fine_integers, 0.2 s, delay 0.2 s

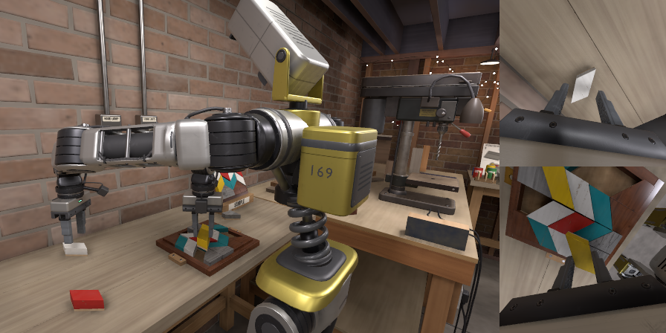R 286 68 86, 0 -1 -100, -77 -64 1, 33. L 587 305 62, 0 0 -100, -66 75 -1, 53. Base. Camera -254 552 439, 60 -77 -20, -78 -62 4
28564,6765,8578,28346,-13355,-9,3297,58661,30466,6250,-11050,29372,-78,5260,0,0,0

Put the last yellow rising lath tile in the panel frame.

28349,7777,8527,28413,-13485,-61,2806,58690,30447,6284,-11048,29368,-66,5260,-4,-2,0
